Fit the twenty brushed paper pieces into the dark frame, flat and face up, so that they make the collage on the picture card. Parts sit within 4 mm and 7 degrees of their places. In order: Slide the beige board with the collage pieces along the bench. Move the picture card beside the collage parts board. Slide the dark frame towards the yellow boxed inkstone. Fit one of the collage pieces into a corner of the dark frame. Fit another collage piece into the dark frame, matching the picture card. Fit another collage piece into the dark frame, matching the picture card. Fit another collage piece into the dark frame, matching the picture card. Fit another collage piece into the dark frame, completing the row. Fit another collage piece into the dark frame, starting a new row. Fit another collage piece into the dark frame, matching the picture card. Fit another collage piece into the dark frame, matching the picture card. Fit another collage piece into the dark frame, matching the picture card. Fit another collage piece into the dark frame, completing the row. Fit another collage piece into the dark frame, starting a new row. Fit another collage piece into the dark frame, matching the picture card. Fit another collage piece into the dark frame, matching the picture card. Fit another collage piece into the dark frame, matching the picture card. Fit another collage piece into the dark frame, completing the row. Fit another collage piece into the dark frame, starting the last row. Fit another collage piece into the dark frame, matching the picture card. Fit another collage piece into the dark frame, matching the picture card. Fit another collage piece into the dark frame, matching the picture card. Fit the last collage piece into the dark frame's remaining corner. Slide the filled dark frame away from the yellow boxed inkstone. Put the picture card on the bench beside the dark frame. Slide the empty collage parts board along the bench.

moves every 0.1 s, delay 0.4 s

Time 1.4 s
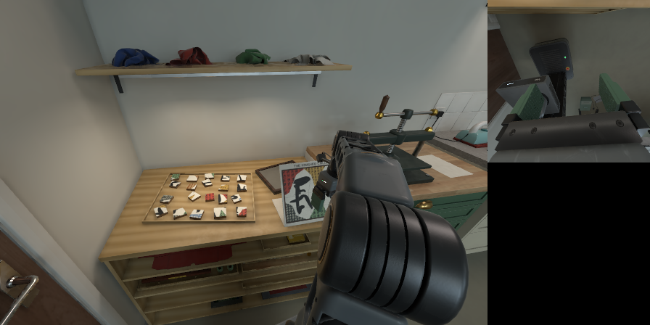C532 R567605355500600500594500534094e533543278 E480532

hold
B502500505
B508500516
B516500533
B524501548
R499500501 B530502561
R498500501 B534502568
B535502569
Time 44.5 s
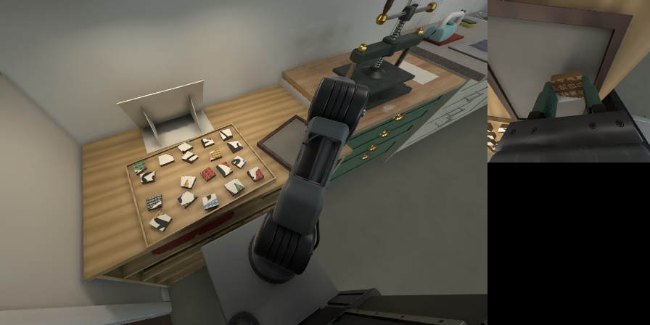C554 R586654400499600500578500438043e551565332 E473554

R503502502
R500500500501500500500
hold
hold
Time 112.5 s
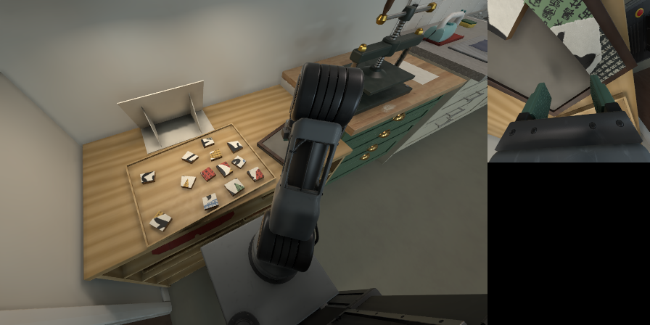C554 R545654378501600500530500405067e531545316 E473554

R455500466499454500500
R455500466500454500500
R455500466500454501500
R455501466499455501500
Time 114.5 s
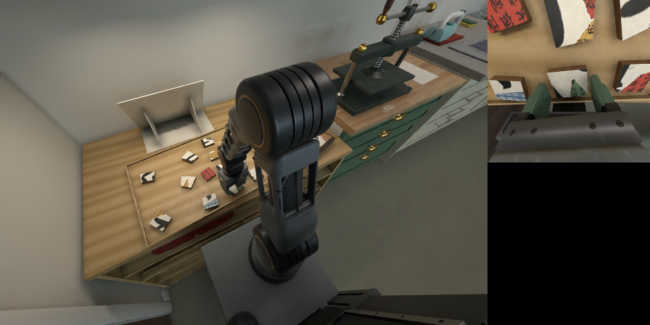C554 R491662338500600500579500562067e512539299 E473554

R501500500500500500489
hold
hold
hold
hold
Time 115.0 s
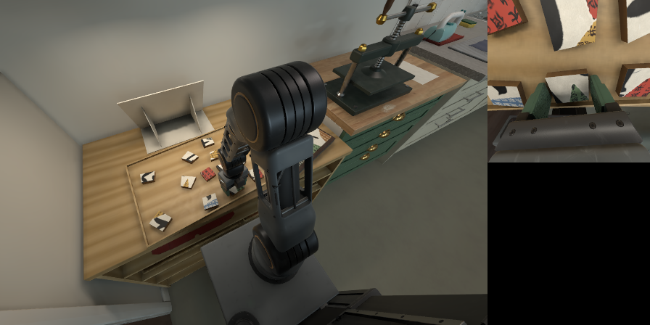C554 R491663338500600500579500562067e511540301 E473554

hold
hold
hold
R500491500
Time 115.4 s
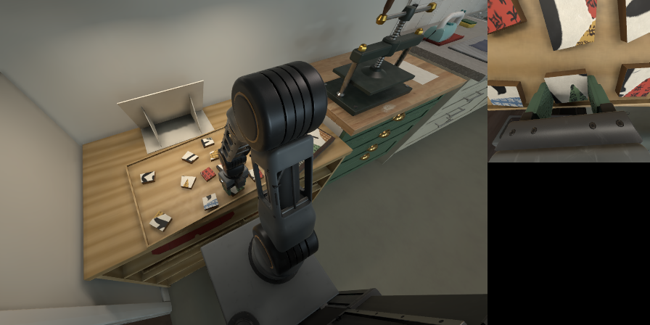C554 R491663338500600500579500562058e511540301 E473554

R501482501
R508478507
R518480514
R530488522500499500500
R540495529
R544499533500499500500
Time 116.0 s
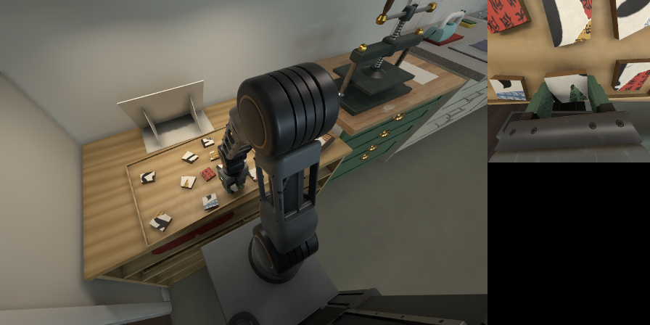C554 R493657339500600500579500562058e514538296 E473554

R545500534500498499500
R546501534
R546501534500499499500
R545500533500499500500
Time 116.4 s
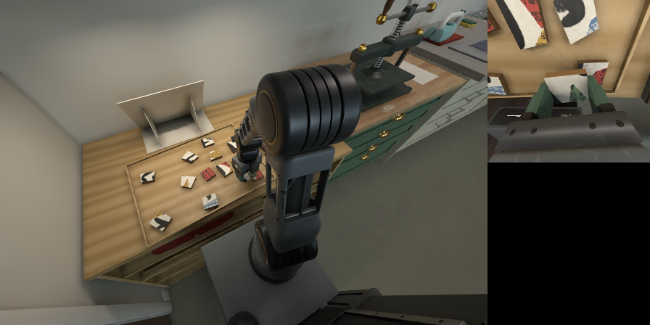C554 R510654352499600500578501563058e519538298 E473554

R545500533
R545501534501498499500
R545501534
R545500533
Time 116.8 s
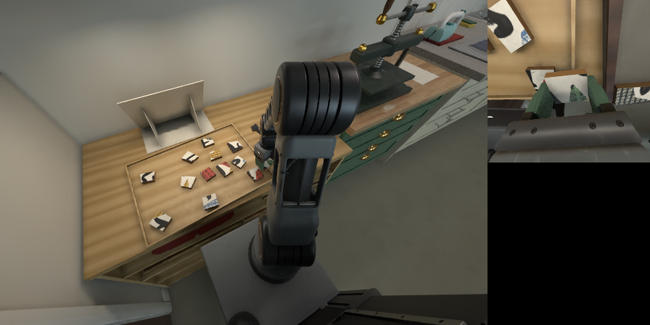C554 R527654365499600499577501564058e525541308 E473554

R545500533500499499500
R543501533500498499500
R539503530
R529506522
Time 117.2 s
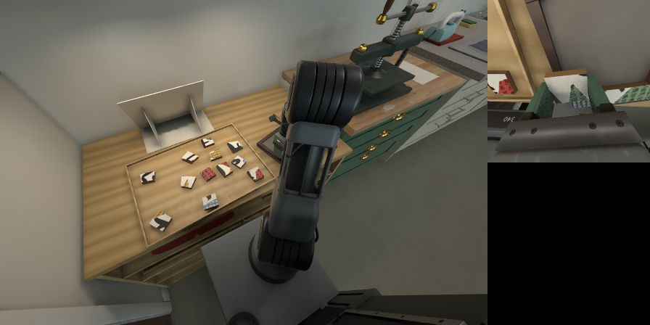C554 R546654379499600500576501566058e533547318 E473554

R520508515
R509505508
R503502503
hold
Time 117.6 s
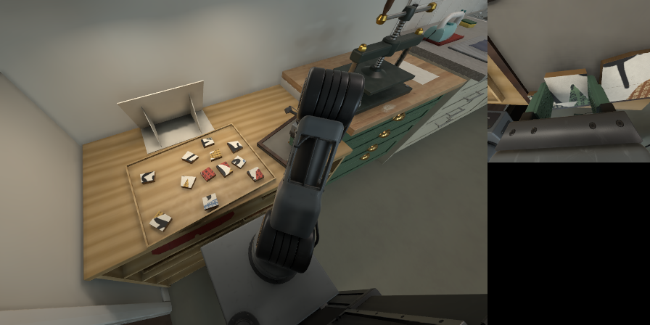C554 R562655391500600500574501567058e541555326 E473554

hold
hold
hold
R500504500
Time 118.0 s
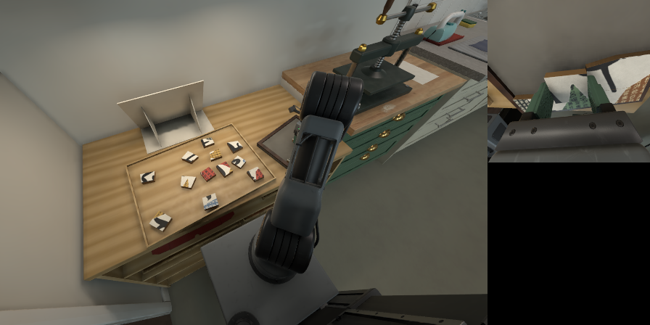C554 R565657393500600500574500567058e542557328 E473554

R500508499
R501508499
R502505500
R503503500
R503502500
R502500500
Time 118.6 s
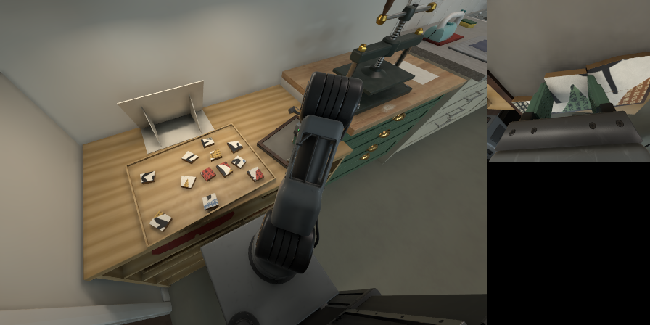C554 R565659393500600500574500567058e542558329 E473554

R501500500
hold
hold
R501500500500500500505
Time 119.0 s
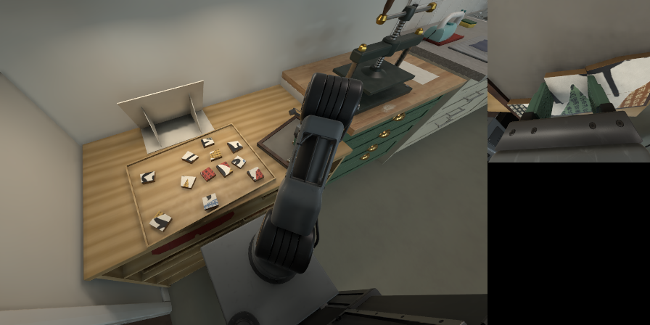C554 R566660393500600500574500567058e543558330 E473554

hold
hold
hold
R500500500
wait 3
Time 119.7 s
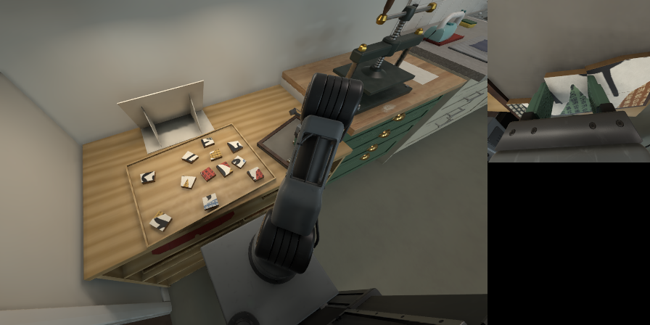C554 R566660393500600500574500567063e543558329 E473554

R500491500
R497483499500499500490
R484484495500496500500
R467491491500494500500
R454496488500492500500
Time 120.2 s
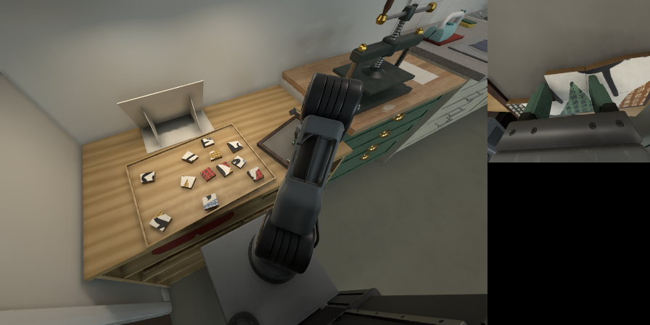C554 R566657393500600500574500567063e543558329 E473554

R448499486500490500500
R446500486500489500500
R445500486500489501500
R446500485500489501500
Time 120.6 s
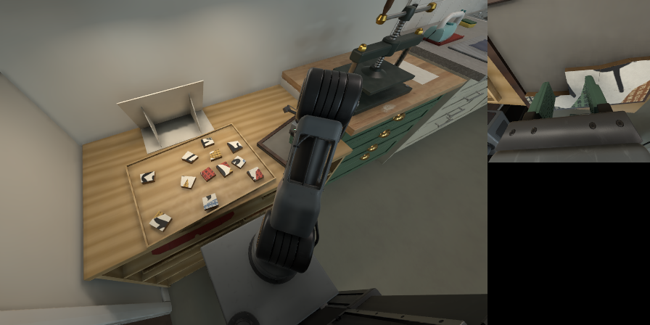C554 R554654390500600500569500573053e537552324 E473554

R446500485500490500500
R446500486500490500500
R445500486499489501500
R446500485499489501500
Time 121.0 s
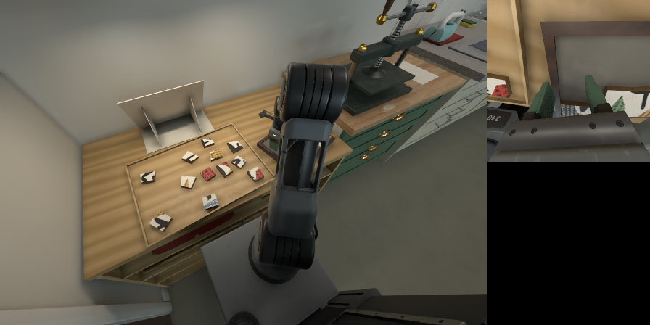C554 R528654382500600500554499584053e527547319 E473554

R445500485500490500500
R445500485500490500500
R445500486500489501500
R446500486500489501500
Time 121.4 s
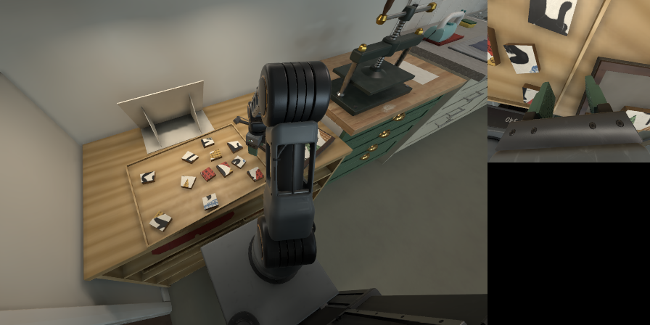C554 R507654377500600500542500591053e517545316 E473554

R445500486500489501500
R444500486500490501500
R445500486500490500500
R445500486499489500500
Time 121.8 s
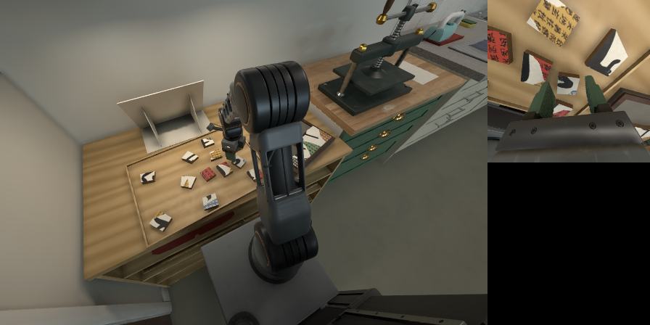C554 R484654370501600500527499596053e508545313 E473554

R445499486499489501500
R445500486500489501500
R445500486500490501500
R444500485500490500500
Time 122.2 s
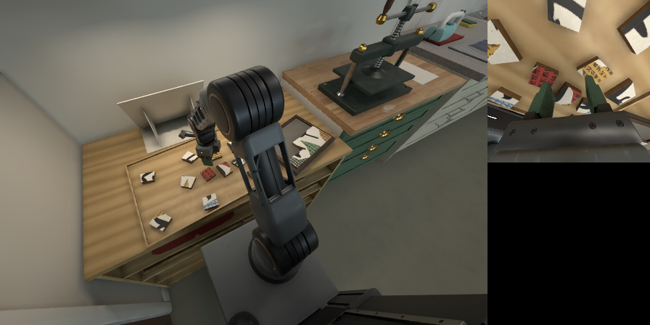C554 R457654363501600500510500600053e498548312 E473554

R444500486500489500500
R445500486500489501500
R446500486500490501500
R448501486500490501500
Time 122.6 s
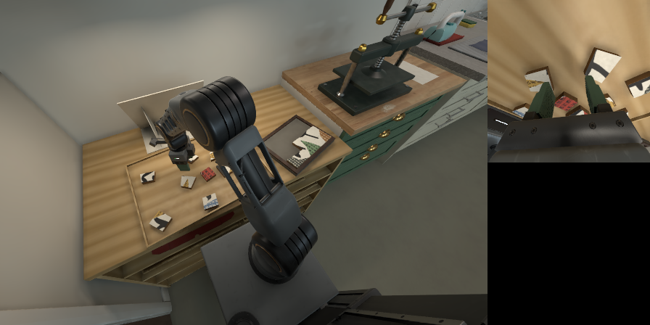C554 R437654357501600500496500600053e487553311 E473554

R452504487500490501500
R465508491500493500500
R478511495500496500500
R490508498
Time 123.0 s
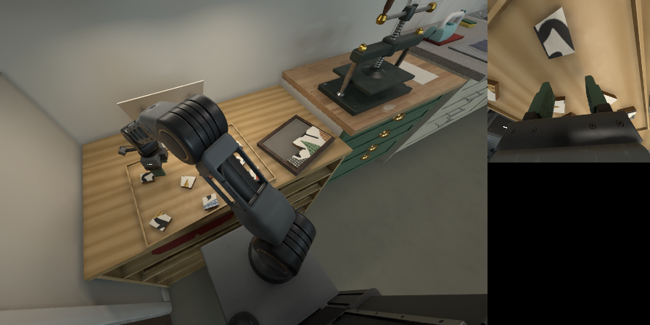C554 R411654350500600501479499598053e475561310 E473554

hold
R500500500
hold
hold
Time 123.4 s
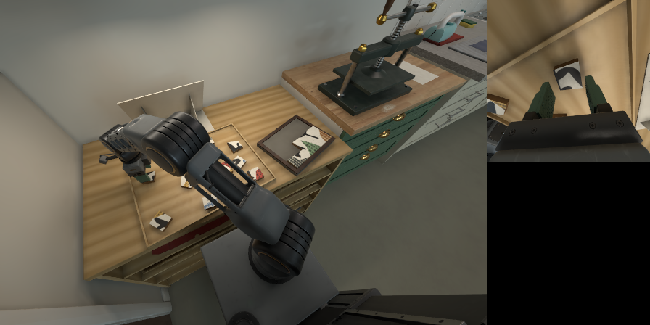C554 R403658348501600501473500596053e468569310 E473554

R500507500
R500514500
R500515500
R501511500
R501506500
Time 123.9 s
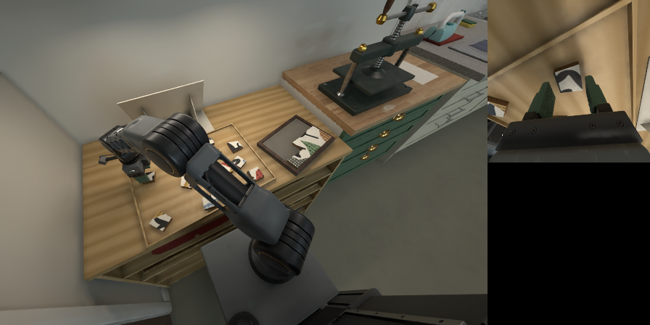C554 R402659348500600501473499596053e468569310 E473554

R500502500
hold
R500499500500499500489
hold
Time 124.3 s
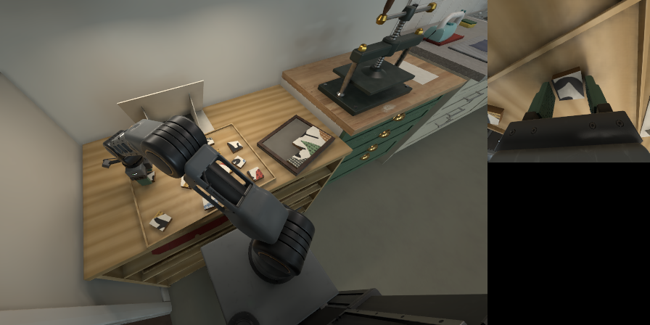C554 R403663348500600501473500596053e466571311 E473554

hold
hold
hold
hold
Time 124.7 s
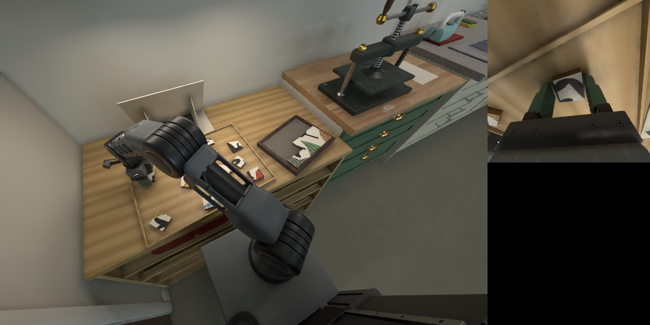C554 R403664348500600501473499596048e466571311 E473554

R500492500500500500497
R501483500
R509478502500502501500
R519480505499504500500
R533486508499507500500
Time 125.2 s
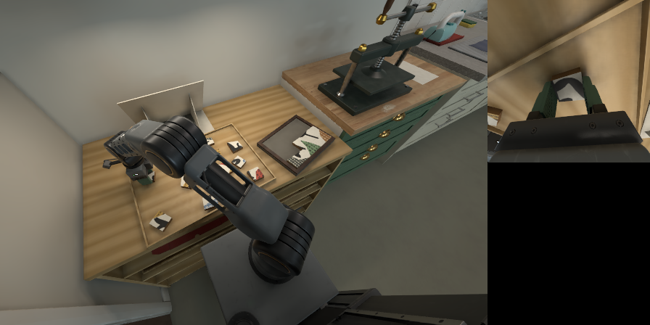C554 R403662348500600501473500596044e467571311 E473554

R546494511500510500500
R552498512500511500500
R552500513500511499500
R552500513500511499500
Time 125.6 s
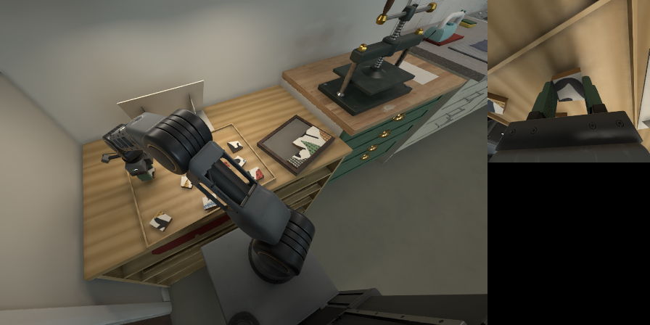C554 R411654350500600500478500598044e473563310 E473554

R552500512500511500500
R552500512500510500500
R552500512500510499500
R552500512500511499500
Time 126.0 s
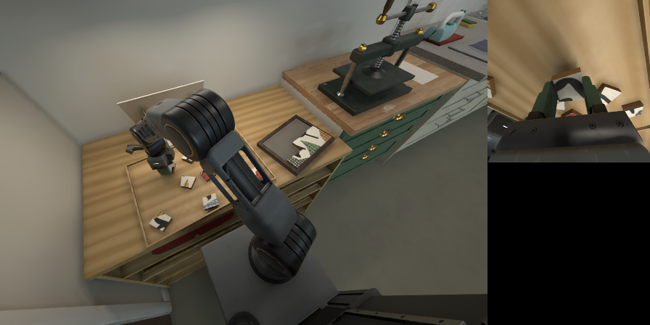C554 R433654355500600500495500600044e485554311 E473554

R552500513500511500500
R552500513500511500500
R552500513500511499500
R552500512500510499500
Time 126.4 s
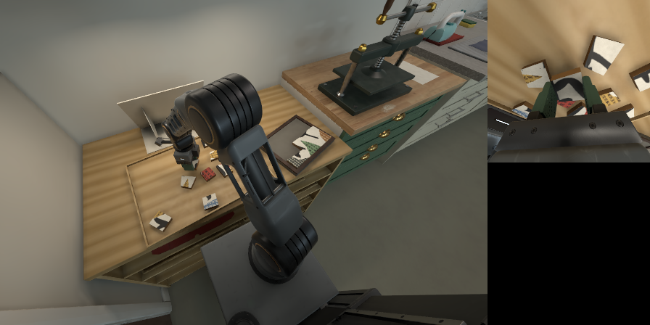C554 R455654361500600500511500599044e496548311 E473554

R552500512500510499500
R552500513500511499500
R552500513500511499500
R552500513500511500500
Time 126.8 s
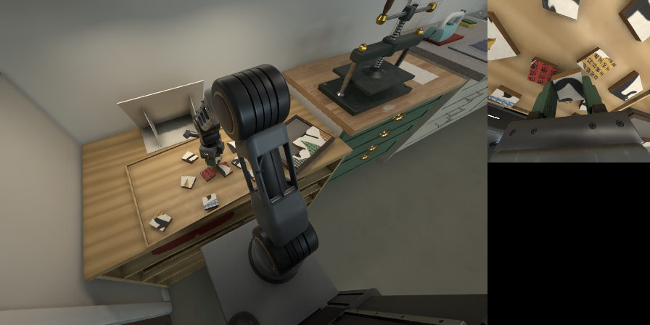C554 R475654365499600500525500597044e506545312 E473554

R552500513500511500500
R552500513500511499500
R552500513500510499500
R552500513500510499500
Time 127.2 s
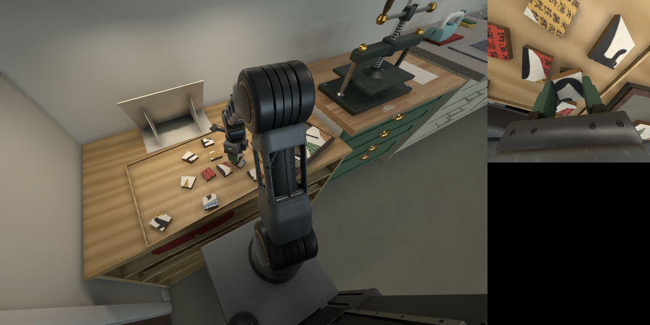C554 R500654371499600500542500591044e515544313 E473554

R553500513500511499500
R552500513500511499500
R552500513500511499500
R549501512500510500500
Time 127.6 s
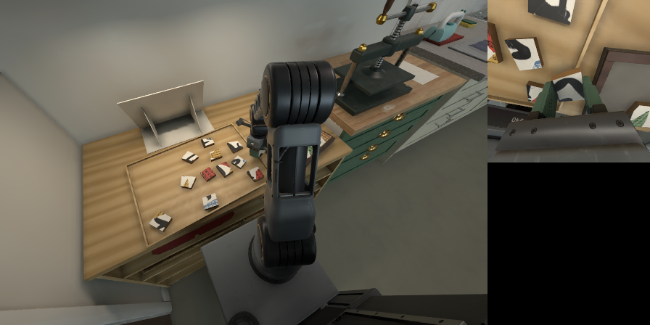C554 R523654377499600500556501583044e524545316 E473554

R545502512500509500500
R534505509500507499500
R523507506500504499500
R511505503501502499500
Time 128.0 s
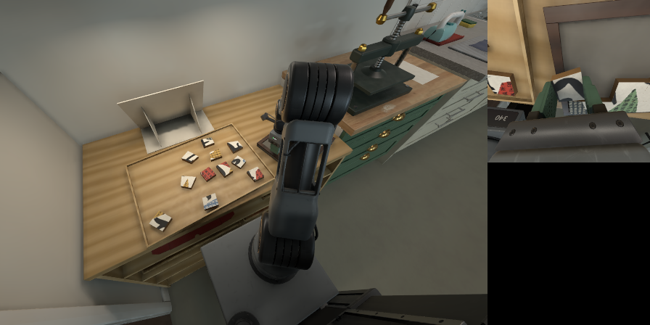C554 R545654382499600500569501573044e533548319 E473554

hold
hold
hold
hold
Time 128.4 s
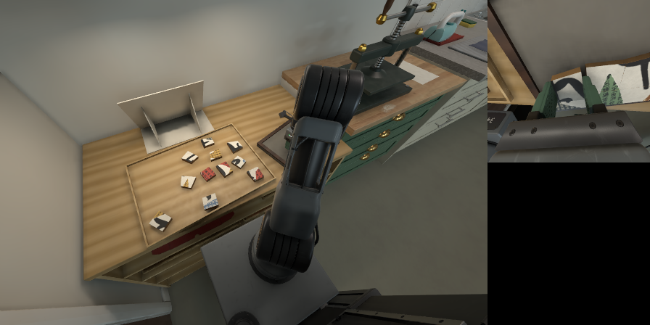C554 R555657384500600500574500567044e537551323 E473554

R500504501
R500508501500499500500
R501508500
R502505500
R504502500
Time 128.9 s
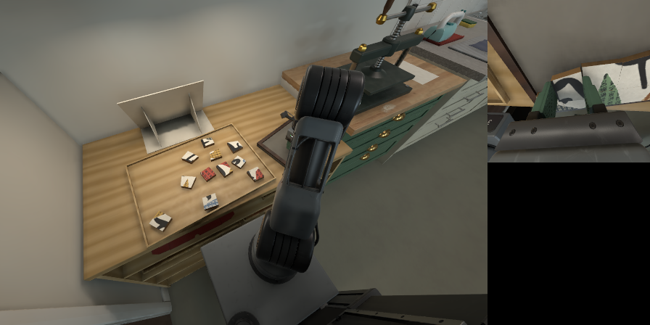C554 R555657384500600500574500567044e537551323 E473554

R504501500
hold
hold
hold
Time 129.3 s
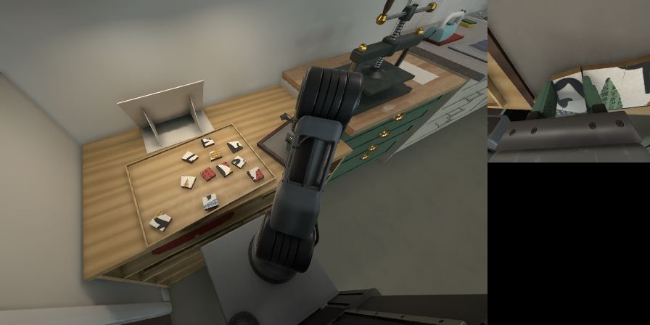C554 R556660385500600500573500568044e538552324 E473554

R501500500500500500505
hold
hold
hold
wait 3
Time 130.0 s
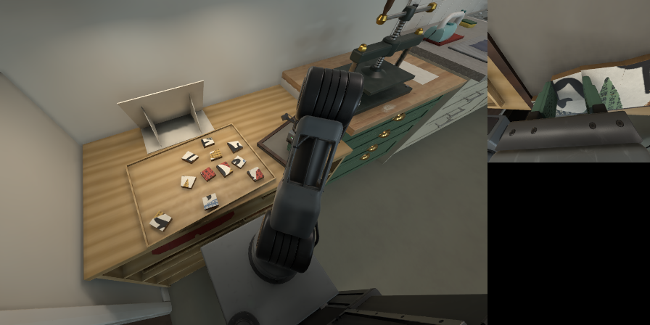C554 R557660384500600500574500568044e539552324 E473554

hold
R500492500
R497484500500500500511
R486484502500501500500
R472490504499502500500
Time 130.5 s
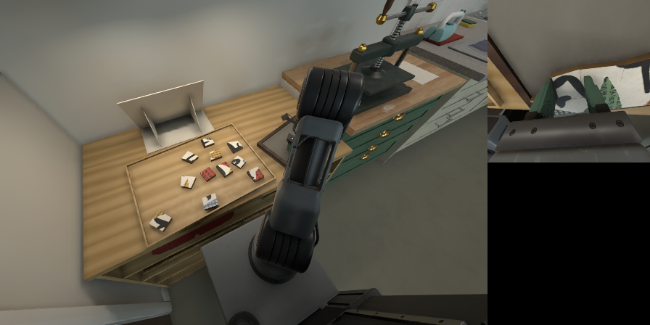C554 R557660384500600500573500568049e538552324 E473554

R459496506500503500500
R451499506500504500500
R447500506500505500500
R448500506500505501500
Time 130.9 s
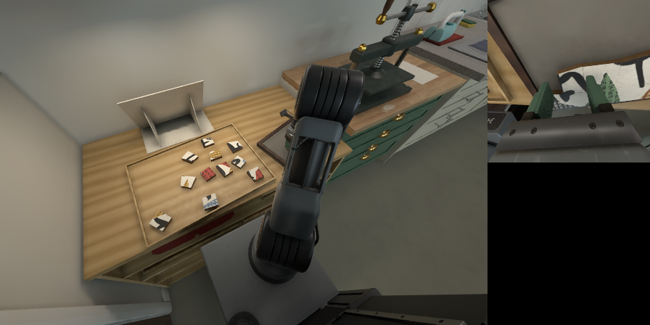C554 R549654386500600500575500566060e535550322 E473554

R448500507500505501500
R448500507500504500500
R447500507500504500500
R447500507500505501500
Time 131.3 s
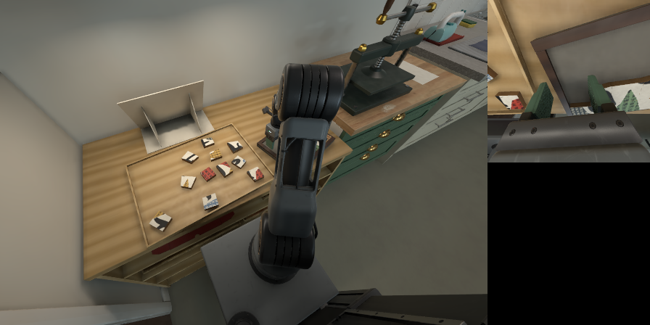C554 R526654388500600500579500561060e526549323 E473554

R448500507500505501500
R448500507500504501500
R448500506500504501500
R448500506500505500500
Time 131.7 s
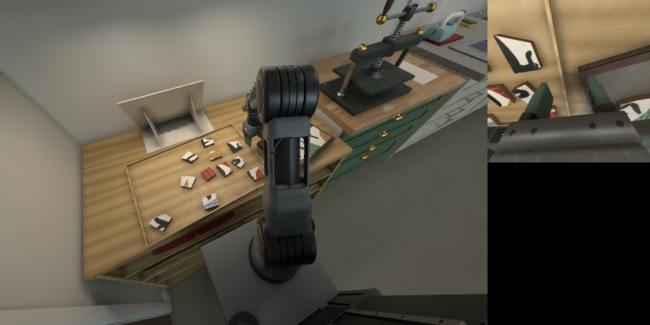C554 R503654391500600500584500555060e516551325 E473554

R448499507500505500500
R448500507500504501500
R451502507500504501500
R456505506500504500500
